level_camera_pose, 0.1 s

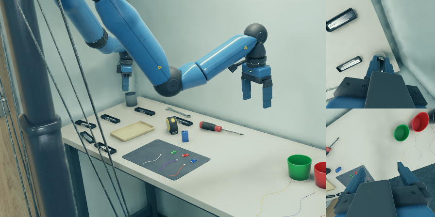R 263 593 1492, 0 100 0, 49 0 -87, 94. L -258 760 2221, -15 99 -3, -14 0 99, 21. Base. Camera 1654, -3 37 93, 100 9 0
R566648623500600500549500413094 L436690805485599497486500599021 B500500500

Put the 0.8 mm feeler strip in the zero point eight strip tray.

L436690805485599498486500599007
